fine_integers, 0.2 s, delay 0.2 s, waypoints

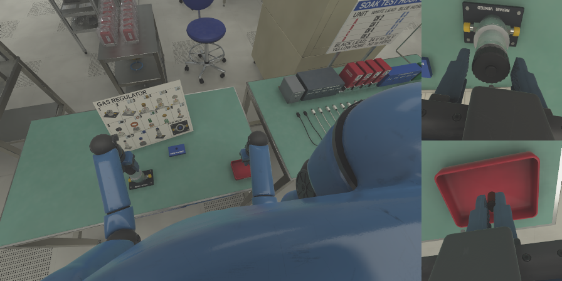R 342 -329 71, 0 0 -100, -17 -99 0, 11. L 489 194 157, 0 0 -100, 27 96 0, 54. Base. Camera 91 -25 916, 45 -19 -87, -39 -92 0
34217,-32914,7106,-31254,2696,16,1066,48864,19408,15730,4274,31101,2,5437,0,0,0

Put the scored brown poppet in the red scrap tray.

34241,-32892,7115,-31314,2606,12,0,48856,19386,15726,4317,31089,5,358,6,37,6
